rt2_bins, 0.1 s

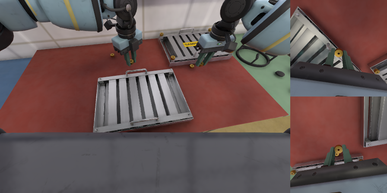R 554 -265 104, 0 0 -100, -19 98 0, 24. L 563 65 105, 0 -1 -100, 71 -70 1, 24. Base. Head 0 60. Camera 189 0 419, 50 0 -87, 0 -100 0

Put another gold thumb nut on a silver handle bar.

0 130 146 128 128 128 146 219 122 145 128 129 128 155 218 128 128 128 128 128
